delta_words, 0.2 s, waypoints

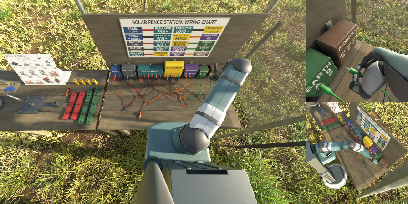R 547 791 644, -32 82 48, 94 32 9, 1, tips 17 35 105, 19 57 107, 7 45 63. Base. Head 0 64. Camera 896, 0 90 44, 100 0 0

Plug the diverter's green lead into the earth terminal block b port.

R left 25 down 27 away 26 tipnear 4 cw 3 tipleft 6 close 1t504519489i505481486m500500500 B500500500
